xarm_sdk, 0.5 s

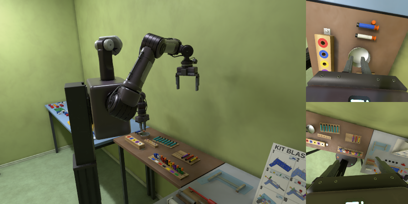R 503 1 487, 0 0 -100, 57 -82 0, 110. L 364 505 71, 0 -1 -100, 94 33 -1, 23. Base. Camera -94 -1100 741, 32 91 -26, 94 -34 -5
right.set_servo_cartesian([503.3, 0.7, 486.9, -179.9, -0.1, 34.9])
right.set_gripper_position(850)
left.set_servo_cartesian([364.0, 505.1, 71.0, -179.7, 0.5, 109.4])
left.set_gripper_position(177)
base.move(0.0, 0.0, 0.0)

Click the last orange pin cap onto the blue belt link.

right.set_servo_cartesian([503.4, 0.7, 486.8, -179.9, -0.1, 34.9])
left.set_servo_cartesian([367.5, 624.8, 63.8, -180.1, -0.2, 107.5])
